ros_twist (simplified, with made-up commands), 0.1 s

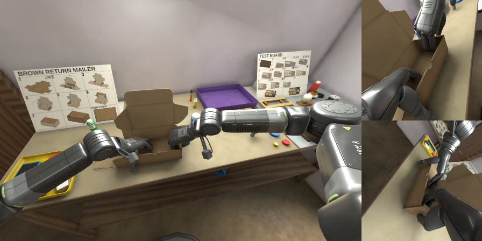R 464 -108 39, 29 -9 -95, 21 98 -3, 4, tips 14 39 122, 23 57 122, 5 59 123, -10 43 55, -22 42 51. L 453 59 17, -6 -5 -100, -76 65 2, 96, tips 15 13 123, 21 -105 124, 3 -112 124, -13 -106 122, -28 -104 102. Base. Camera 105 -20 542, 71 -18 -68, -23 -97 2

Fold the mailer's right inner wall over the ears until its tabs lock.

right_twist: {linear: {x: 0.000, y: 0.000, z: 0.000}, angular: {x: 0.00, y: 0.00, z: 0.00}}
right_gripper: {position: 0.000}
right_thumb: {thumb_x: -0.021, thumb_y: -0.106, thumb_z: 0.069}
right_index: {index_x: -0.005, index_y: 0.017, index_z: 0.003}
right_middle: {middle_x: 0.004, middle_y: 0.030, middle_z: 0.020}
right_ring: {ring_x: 0.000, ring_y: 0.000, ring_z: 0.000}
right_little: {little_x: 0.000, little_y: 0.000, little_z: 0.000}
left_twist: {linear: {x: 0.000, y: 0.000, z: 0.000}, angular: {x: 0.00, y: 0.00, z: 0.00}}
left_gripper: {position: 0.096}
left_thumb: {thumb_x: 0.000, thumb_y: 0.000, thumb_z: 0.000}
left_index: {index_x: 0.000, index_y: 0.000, index_z: 0.000}
left_middle: {middle_x: -0.002, middle_y: 0.017, middle_z: 0.007}
left_ring: {ring_x: 0.000, ring_y: 0.000, ring_z: 0.000}
left_little: {little_x: 0.000, little_y: 0.000, little_z: 0.000}
cmd_vel: {linear: {x: 0.000, y: 0.000}, angular: {z: 0.00}}
